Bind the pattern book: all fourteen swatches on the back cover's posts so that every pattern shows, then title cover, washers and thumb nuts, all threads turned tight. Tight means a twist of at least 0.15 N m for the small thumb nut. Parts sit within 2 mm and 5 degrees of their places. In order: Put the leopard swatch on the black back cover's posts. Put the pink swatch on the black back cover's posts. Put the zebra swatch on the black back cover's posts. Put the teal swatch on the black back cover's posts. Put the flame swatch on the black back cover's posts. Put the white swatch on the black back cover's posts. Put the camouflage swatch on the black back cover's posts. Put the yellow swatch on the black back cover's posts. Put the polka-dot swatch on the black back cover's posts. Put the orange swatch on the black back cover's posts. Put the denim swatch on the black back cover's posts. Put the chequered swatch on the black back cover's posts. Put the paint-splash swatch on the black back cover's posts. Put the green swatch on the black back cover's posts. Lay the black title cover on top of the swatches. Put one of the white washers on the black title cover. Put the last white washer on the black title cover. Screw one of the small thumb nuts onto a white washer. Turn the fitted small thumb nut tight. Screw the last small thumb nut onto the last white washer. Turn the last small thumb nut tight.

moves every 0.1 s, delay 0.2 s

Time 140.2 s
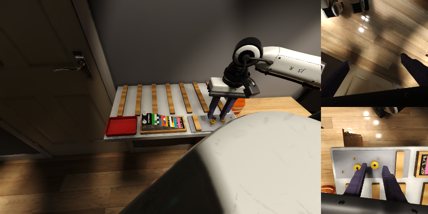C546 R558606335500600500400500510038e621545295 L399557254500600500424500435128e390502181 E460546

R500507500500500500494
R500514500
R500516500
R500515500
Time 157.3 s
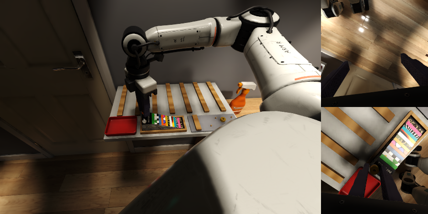C546 R484600336500600500572500430028e559528341 L399557254500600500424500435128e390502181 E460546

R500500500500449500500
R500500500500449500500
R500500500500449500500e501500500
R500500500500450500500
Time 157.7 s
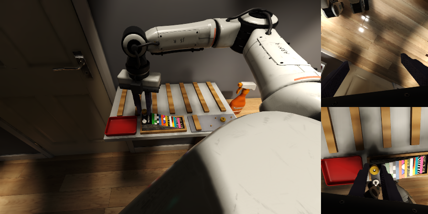C546 R484600336500600500600500502028e559530342 L399557254500600500424500435128e390502181 E460546

R500500500500450500500
R500500500500449500500
R500500500500449500500e501500500
R500500500500449500500
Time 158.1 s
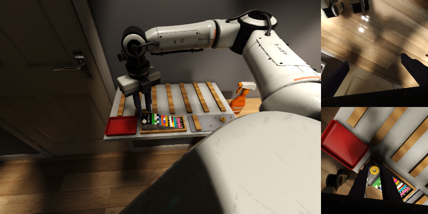C546 R484600336500600500562500578028e559531342 L399557254500600500424500435128e390502181 E460546

R500500500500449500500
R500500500499450500500
R500500500499450500500
R500500500500449500500e501499500
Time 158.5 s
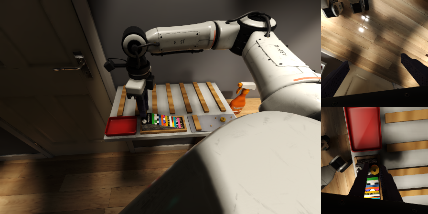C546 R484600336500600500498500600028e559531342 L399557254500600500424500435128e390502181 E460546

R500500500500449500500
R500500500500449500500
R500500500500449500500
R500500500500449500500
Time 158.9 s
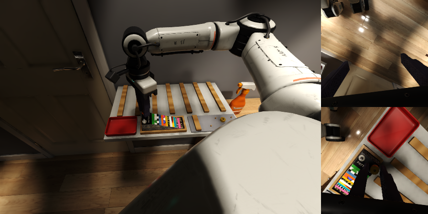C546 R484600336500600500422500562028e559532342 L399557254500600500424500435128e390502181 E460546

R500500500500450500500e501500500
R500500500500450500500
R500500500500449500500
R500500500500449500500
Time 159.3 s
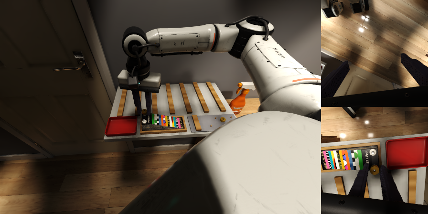C546 R484600336500600500400500499028e559533342 L399557254500600500424500435128e390502181 E460546

R500500500500449500500e499500500
R500500500500449500500
R500500500500453500500
R500501500500471500500
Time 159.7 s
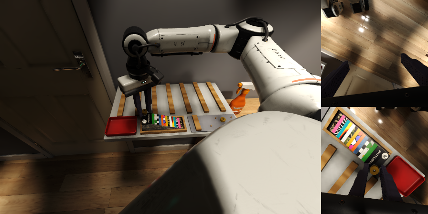C546 R484600336500600500431500428028e559534342 L399557254500600500424500435128e390502181 E460546

hold
R500499500501499500500
R500499500501500500481
hold
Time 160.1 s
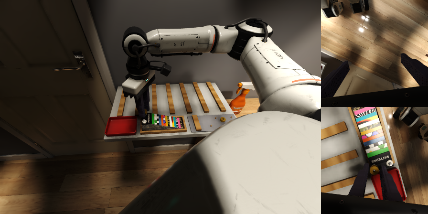C546 R484601336500600500460499408028e559534342 L399557254500600500424500435128e390502181 E460546

hold
hold
hold
hold
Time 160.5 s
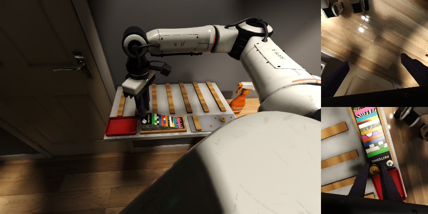C546 R484600336500600500460500408022e559534342 L399557254500600500424500435128e390502181 E460546

R500500500500504500500
R500500500500522500500
R500500500500541500500e501497500
R500500500500549500500
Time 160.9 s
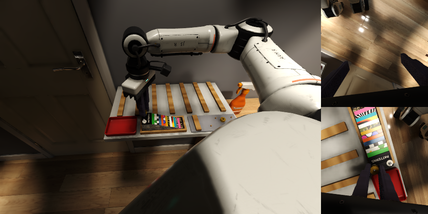C546 R484600336500600500454500411020e559534342 L399557254500600500424500435128e390502181 E460546

R500500500500551500500
R500500500499551500500e500496499
R500500500500551500500
R500500500500551500500
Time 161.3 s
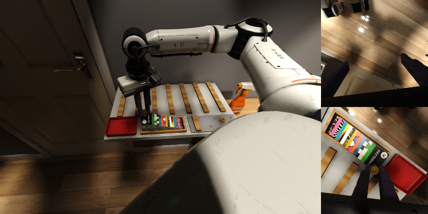C546 R484601336500600500406500467020e559533342 L399557254500600500424500435128e390503181 E460546

R500500500500550500500
R500500500500550500500
R500500500500551500500
R500500500500551500500e501496500
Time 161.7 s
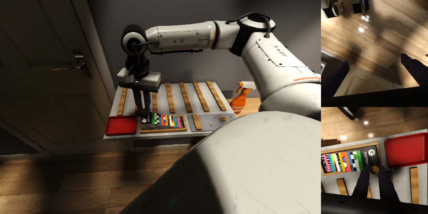C546 R484599336500600500414500551020e559531342 L399556254500600500424500435128e390502181 E460546

R500500500500551500500
R500500500500551500500
R500500500500551500500
R500500500500550500500
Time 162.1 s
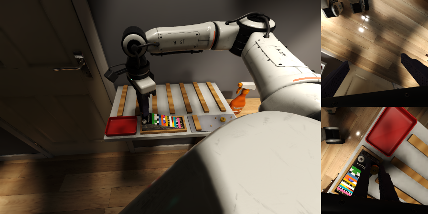C546 R484600336500600500467500594020e559531342 L399557254500600500424500435128e390502181 E460546

R500500500500550500500e501497500
R500500500500551500500
R500500500500551500500
R500500500500551500500e500496499
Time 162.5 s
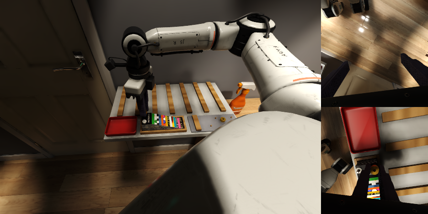C546 R484601336500600500543500590020e559531342 L399557254500600500424500435128e390502181 E460546

R500500500500551500500
R500500500500551500500
R500500500500551500500
R500500500500550500500
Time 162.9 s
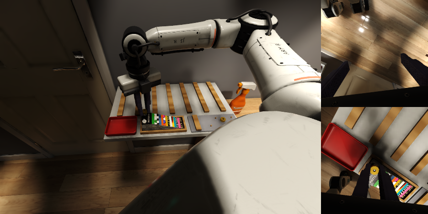C546 R484600336500600500594500533020e559529342 L399557254500600500424500435128e390502181 E460546

R500500500500550500500e499495499
R500500500500551500500
R500500500500551500500
R500500500500551500500
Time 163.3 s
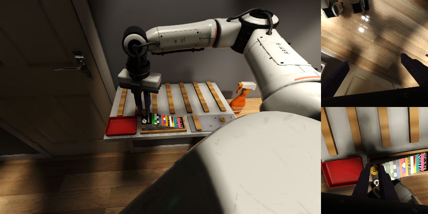C546 R484600336500600500590500457020e559528341 L399556254500600500424500435128e390502181 E460546

R500500500500547500500
R500500500500529500500
hold
hold
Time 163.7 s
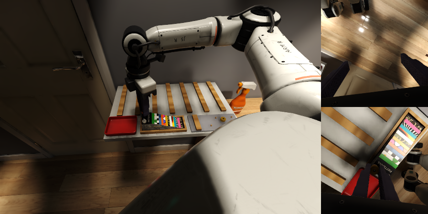C546 R484600336500600500540500408020e559528341 L399556254500600500424500435128e390502181 E460546

R500500500500500500500
hold
R500500500500500500510
R500500500500500500508
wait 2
R500500500500496500500
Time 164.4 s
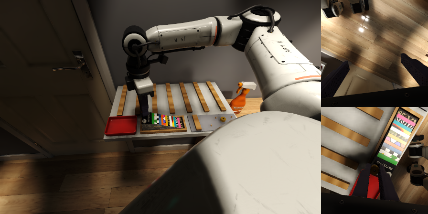C546 R484600336500600500537500407030e559528341 L399556254500600500424500435128e390502181 E460546

R500500500500478500500
R500500500500459500500e500498500
R500500500500451500500
R500500500500450500500
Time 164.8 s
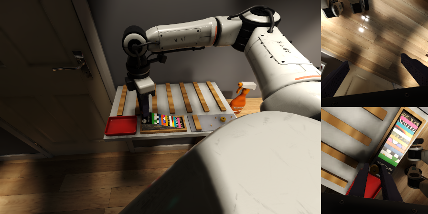C546 R484600336500600500558500418028e559528341 L399556254500600500424500435128e390502181 E460546

R500501500500449500500
R500500500500449500500
R500500500500450500500
R500500500500450500500e500500500
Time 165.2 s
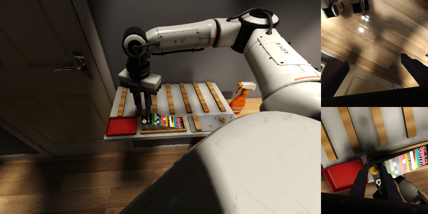C546 R484601336500600500599500483028e559530342 L399557254500600500424500435128e390502181 E460546

R500500500500449500500
R500500500500449500500
R500500500500449500500
R500500500500449500500e501500500
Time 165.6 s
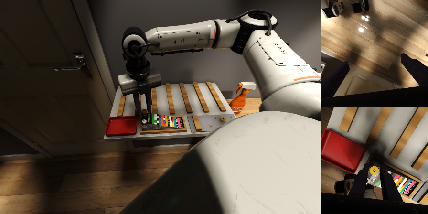C546 R484600336500600500582500557028e559530342 L399557254500600500424500435128e390502181 E460546

R500500500500449501500
R500500500500449500500
R500500500500450500500
R500500500500450500500
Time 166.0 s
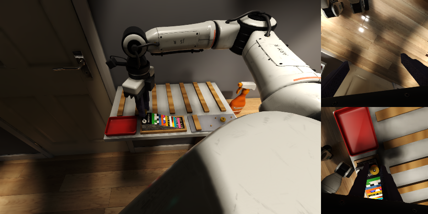C546 R484600336500600500507500600028e559531342 L399557254500600500424500435128e390502181 E460546

R500500500500449500500e501499500
R500500500500449500500
R500500500500449500500
R500500500500449500500
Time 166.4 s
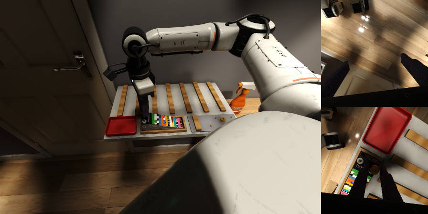C546 R484601336500600500443500582028e559532342 L399557254500600500424500435128e390502181 E460546

R500500500500450500500
R500500500500450500500e499500500
R500500500500449500500
R500500500500449500500
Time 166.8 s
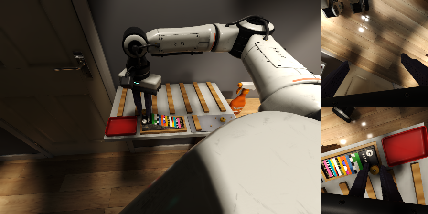C546 R484601336500600500402500518028e559533342 L399557254500600500424500435128e390502181 E460546

R500500500500449499500
R500500500500449499500e498498500
R500500500500450500500
R500500500500453500500
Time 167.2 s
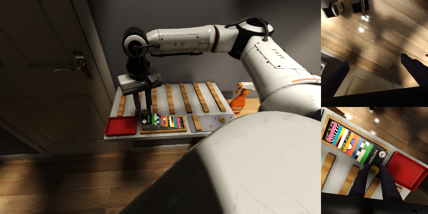C546 R484601336500600500424500435028e559533342 L399557254500600500424500435128e390502181 E460546

R500500500500471500500
R500500500500490500500
hold
R500500500500501500481
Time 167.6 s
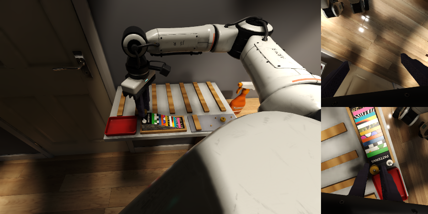C546 R484600336500600500461500408028e559533342 L399557254500600500424500435128e390502181 E460546

hold
R500500500500500500500
hold
R500500500500504500500
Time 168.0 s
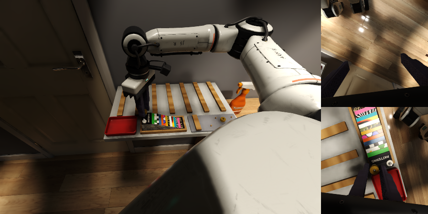C546 R484600336500600500460500408020e559533342 L399557254500600500424500435128e390502181 E460546

R500500500500522500500
R500500500500541500500
R500500500500549500500e501497500
R500500500500550500500
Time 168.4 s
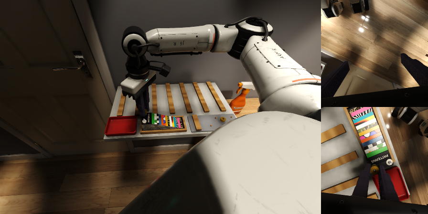C546 R484600336500600500440500420020e559534342 L399557254500600500424500435128e390502181 E460546

R500500500500551500500
R500500500500551500500
R500500500500551500500e500495499
R500500500500551500500
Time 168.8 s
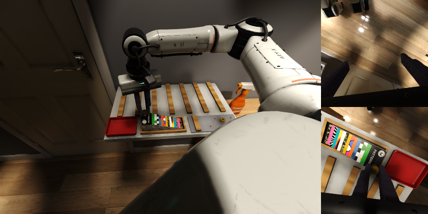C546 R484601336500600500401500486020e559534342 L399557254500600500424500435128e390502181 E460546

R500500500500551500500
R500500500500551500500
R500500500500551500500
R500500500500550500500
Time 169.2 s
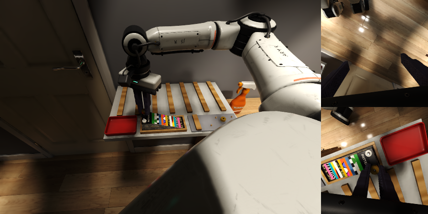C546 R484600336500600500420500560020e559531342 L399556254500600500424500435128e390502181 E460546

R500500500500551500500e499497500
R500500500500551500500
R500500500500551500500
R500500500500551500500
